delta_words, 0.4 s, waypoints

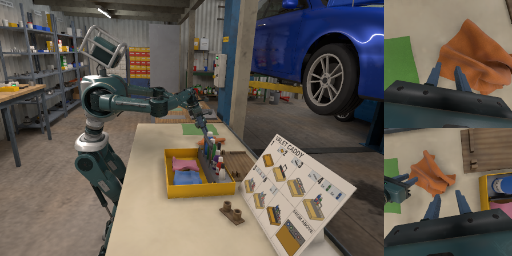R 71 424 1373, 38 92 7, 26 -4 -96, 36. L 129 556 1546, 47 87 -14, -29 0 -96, 33. Base. Camera 588, 1 31 95, 100 -4 0

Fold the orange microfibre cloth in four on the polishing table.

R right 0 L down 16 tipaway 0 B500500500
